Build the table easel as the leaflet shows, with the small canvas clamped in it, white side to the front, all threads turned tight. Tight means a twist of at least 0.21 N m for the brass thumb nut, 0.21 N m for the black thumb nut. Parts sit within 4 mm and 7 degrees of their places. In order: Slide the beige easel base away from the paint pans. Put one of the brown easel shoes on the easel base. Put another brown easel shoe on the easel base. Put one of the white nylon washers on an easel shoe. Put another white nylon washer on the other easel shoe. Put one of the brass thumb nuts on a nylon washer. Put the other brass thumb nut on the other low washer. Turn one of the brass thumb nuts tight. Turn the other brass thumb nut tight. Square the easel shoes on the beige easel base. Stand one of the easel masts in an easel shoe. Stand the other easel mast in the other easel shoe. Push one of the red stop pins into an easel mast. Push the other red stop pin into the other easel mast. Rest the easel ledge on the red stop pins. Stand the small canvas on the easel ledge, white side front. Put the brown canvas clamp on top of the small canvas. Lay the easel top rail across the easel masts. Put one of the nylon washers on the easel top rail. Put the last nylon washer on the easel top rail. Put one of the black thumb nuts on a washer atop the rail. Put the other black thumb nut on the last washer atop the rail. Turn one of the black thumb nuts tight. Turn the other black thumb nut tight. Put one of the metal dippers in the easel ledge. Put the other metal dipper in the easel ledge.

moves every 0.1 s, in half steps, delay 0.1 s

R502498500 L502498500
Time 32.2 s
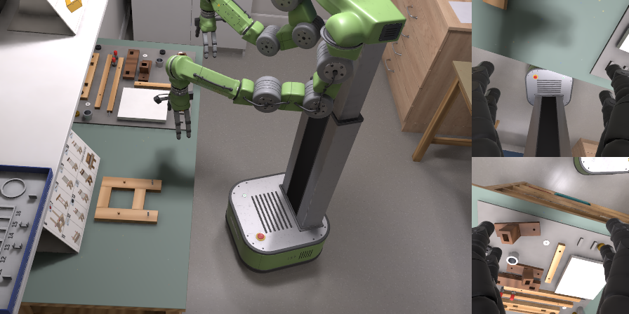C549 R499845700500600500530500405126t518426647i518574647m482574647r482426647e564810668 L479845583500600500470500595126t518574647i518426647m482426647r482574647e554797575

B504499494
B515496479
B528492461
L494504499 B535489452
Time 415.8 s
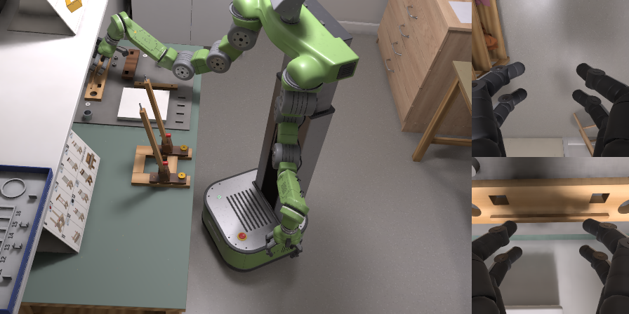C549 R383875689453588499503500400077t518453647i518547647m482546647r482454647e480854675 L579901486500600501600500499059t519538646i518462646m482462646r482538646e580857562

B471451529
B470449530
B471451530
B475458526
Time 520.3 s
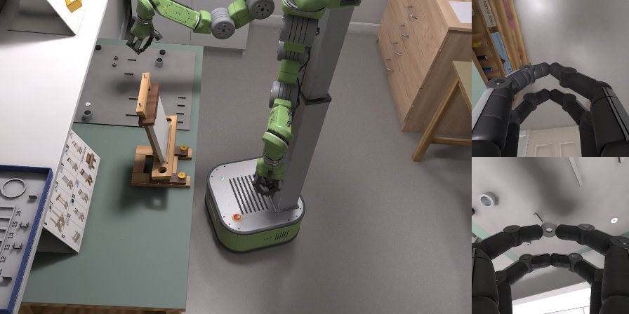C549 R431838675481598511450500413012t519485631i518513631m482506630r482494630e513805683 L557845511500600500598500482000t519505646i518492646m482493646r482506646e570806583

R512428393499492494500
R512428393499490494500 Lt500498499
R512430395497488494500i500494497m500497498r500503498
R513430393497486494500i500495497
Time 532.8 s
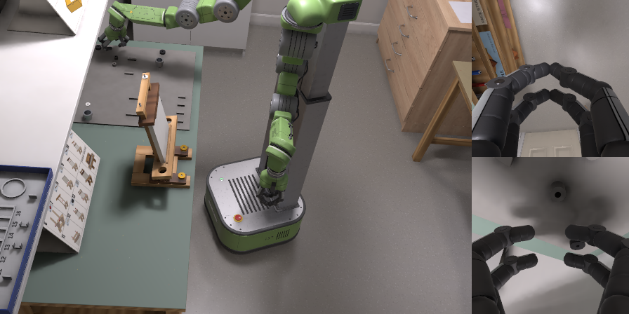C549 R391883732478593530419500441031t519477631i518523630m482523630r482477630e480808699 L564859510500600500599500487000t519505646i518492646m482493646r482506646e573820583

B499502568
B499502572
B499501573
B499501569
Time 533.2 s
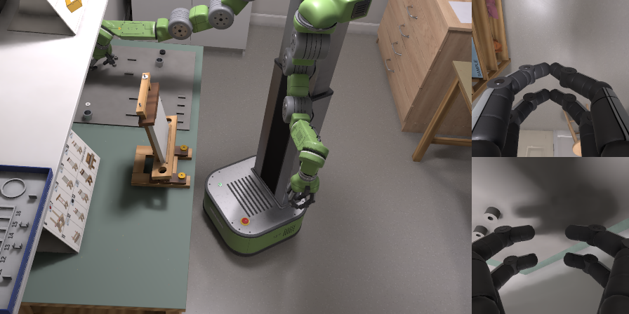C549 R380882694472593526432500427031t519477631i518523630m482523630r482477630e473808679 L591859510500600500600500506000t519505646i518492646m482493646r482506646e587820583

B499502562
B499502551
B500501538
B500500522
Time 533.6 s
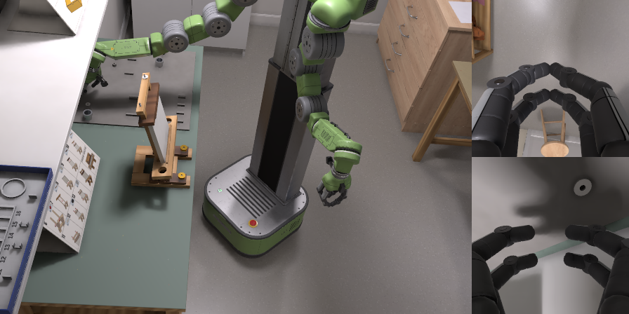C549 R375882657468593520446500416031t519477631i518523630m482523630r482477630e470808659 L617859514500600500597500524000t519505646i518492646m482493646r482506646e599820585

R500500502500500500500
hold
L501498504
hold
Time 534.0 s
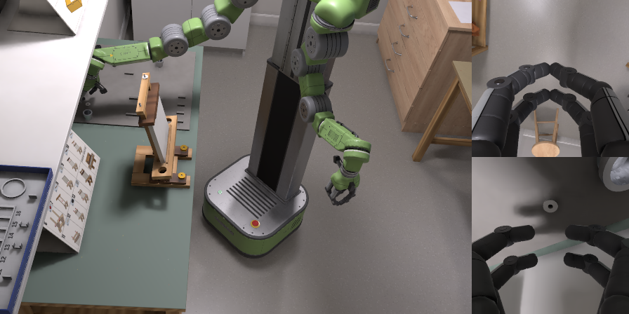C549 R375882649467593519450500414031t519477631i518523630m482523630r482477630e469808655 L622859516500600500596500528000t519505646i518492646m482493646r482506646e602820586

Lm500503498
hold
hold
hold
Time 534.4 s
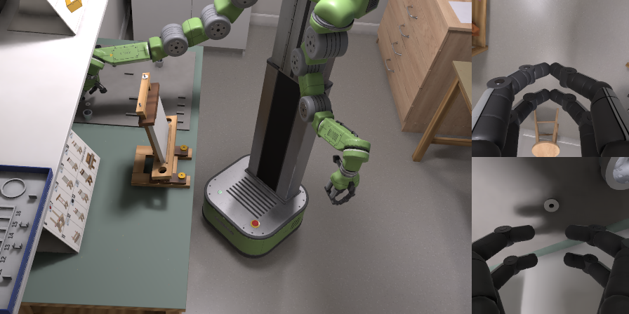C549 R375882649467593519450500414031t519477631i518523630m482523630r482477630e469808655 L622859516500600500596500528000t519505646i518492646m482493646r482506646e601820586

R501504508
R500508512
R500506510500502500500
hold
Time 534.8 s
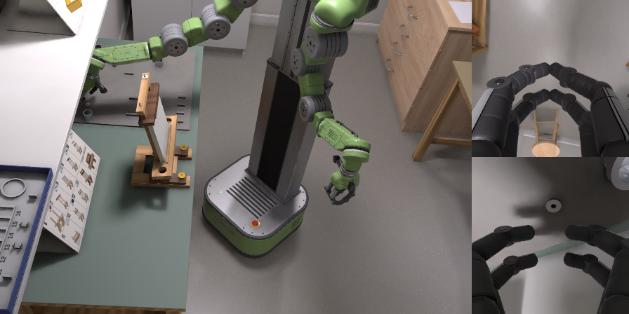C549 R375884650467593519450500414031t519477631i518523630m482523630r482477630e469808655 L622859516500600500596500528000t519505646i518492646m482493646r482506646e601820586

hold
hold
Lm500504499
hold
R502496502
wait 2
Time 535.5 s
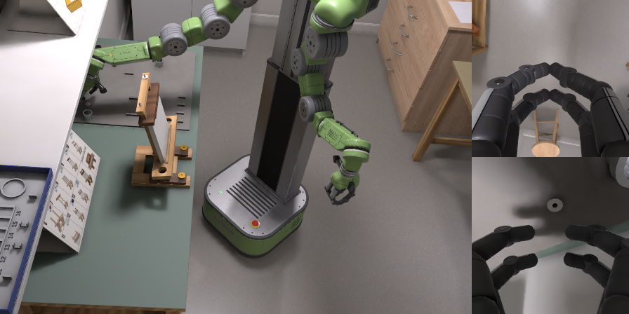C549 R375884651468593520449500414031t519477631i518523630m482523630r482477630e469808655 L622859516500600500596500528000t519505646i518492646m482493646r482506646e601820586

hold
R505520491498498500500
R506540485
R504548487
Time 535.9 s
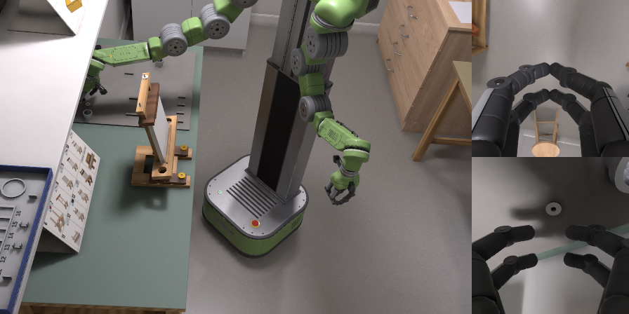C549 R375887649468593519450500414031t519477631i518523630m482523630r482477630e469808655 L622859516500600500596500528000t519505646i518492646m482493646r482506646e601820586

R501540494 Li500504498
R502524500
hold
hold
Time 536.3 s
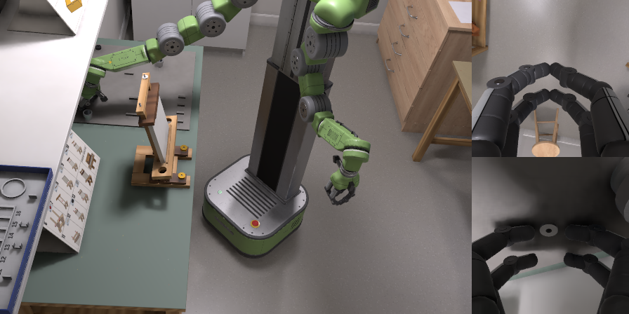C549 R375893648467593519450500414030t519477630i518523630m482523630r482477630e466807654 L622859516500600500596500528000t519505646i518493646m482493646r482506646e601820586

Rt500503500i500498500m500498500r500502500
Rt500505500i500496500m500495500r500505500
hold
Ri500496500m500495500r500505500
Rt500502501i500496501m500495501r500505501
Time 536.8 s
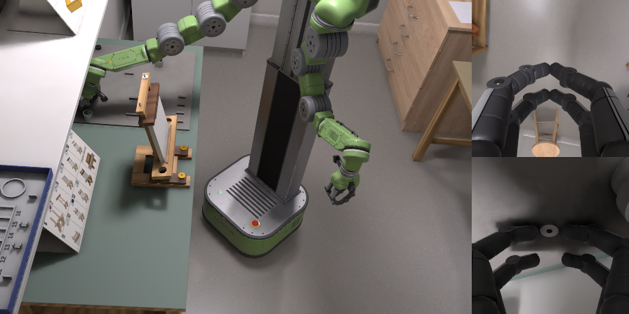C549 R375893648467593518450499414023t519481630i518521630m482520630r482480630e466807654 L622859516500600500596500528000t519505646i518493646m482493646r482506646e601820586

Ri500496501
Rt500502501i500496501m500495500r500505500
Rt500503500i500495500m500494499r500505499
Rt500503500i500495500m500494499r500506499
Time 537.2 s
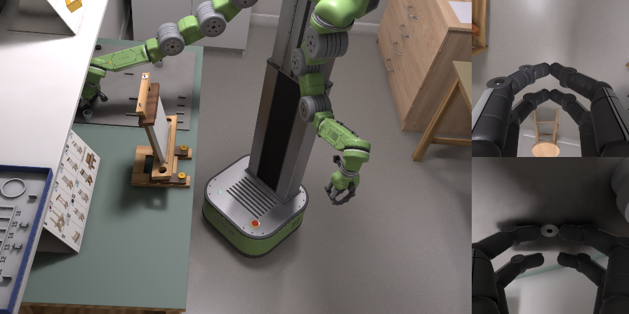C549 R375893648467593518450499414017t519483630i518516630m482515631r482485631e466807654 L622859516500600500596500528000t519505646i518493646m482493646r482506646e601820586

Rt500503500i500495500m500495500r500505500
Rt500499500i500501500m500495500r500505500
Ri500501500m500495500r500505500
Rm500495500r500505500 Li500503499
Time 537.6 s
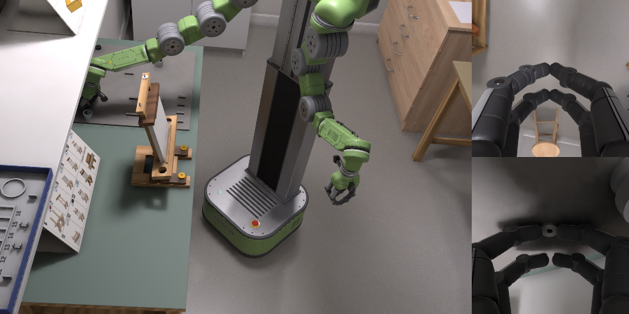C549 R375893648467593518450499414014t519484631i518514631m482509631r482491631e466807654 L622859516500600500596500528000t519505646i518493646m482493646r482506646e601820586

Rt500502500i500497499m500498499r500502499
Rt500505499i500493498m500496497r500504497
hold
Rm500496497r500504497
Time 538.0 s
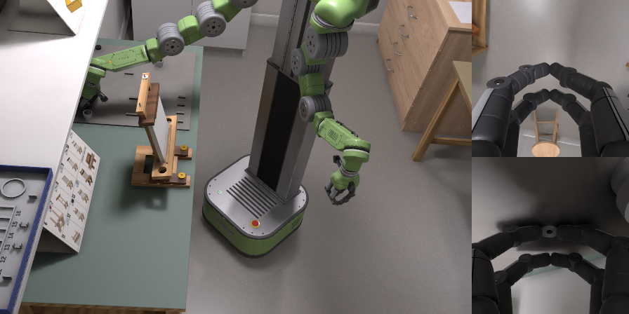C549 R375893648467593518450499414013t519485630i518514630m482506631r482493631e466807654 L622859516500600500596500528000t519505646i518492646m482493646r482506646e601820586

Ri500493497
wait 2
R502492502
R502482502
R500476502
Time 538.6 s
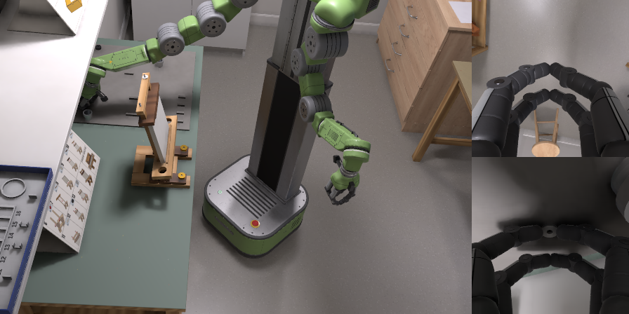C549 R375893648468593518450500414013t519485631i518514631m482506630r482494630e466807654 L622859516500600500596500528000t519505646i518492646m482493646r482506646e601820586

R502474500t500503498i500495498m500498499r500502499
R505472493500498500500
R507464481500496500500
R516448459500494502500
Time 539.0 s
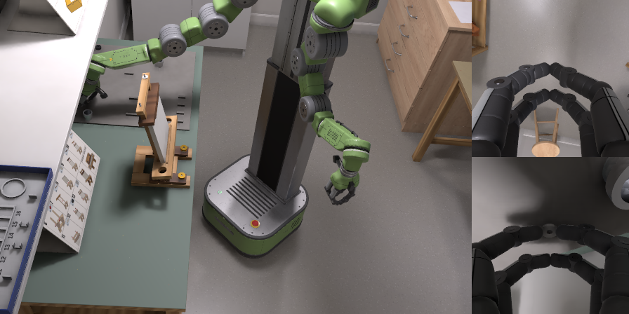C549 R375888648467593518450499413013t519485631i518514631m482506630r482493630e468809654 L622859516500600500596500528000t519505646i518492646m482493646r482506646e601820586

R525428441500492502500
R534414430498490502500
R539406427494490503500
R543404428492490503500
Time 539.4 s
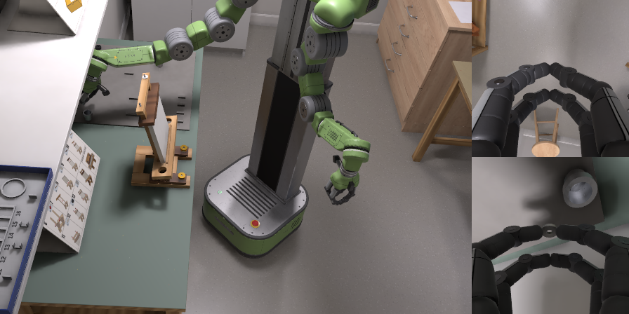C549 R380874636465592516455498411013t519485631i518514631m482506630r482493630e475810651 L622859516500600500596500528000t519505646i518492646m482493646r482506646e601820586

R542402431490488504500t500504498i500494497m500497498r500503498
R538400433489488506500m500496498r500504498
R538398435489488506500i500493497
R539396439489488506500
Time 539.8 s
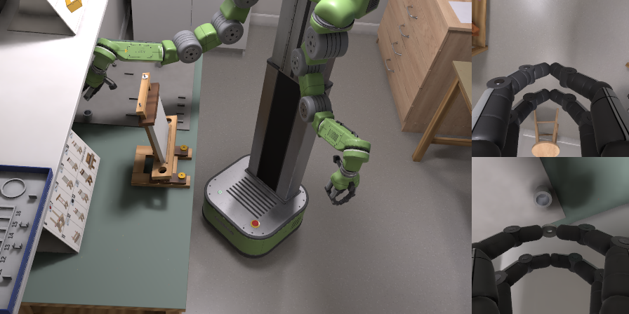C549 R388854621460592507463491408012t519485631i518514631m482506630r482493630e482810648 L622859516500600500596500528000t519505646i518492646m482493646r482506646e601820586

R541396439487486506500e519474489 Le500502500
R545398440485486508500
R548396442485484508500
R552400443485482508500
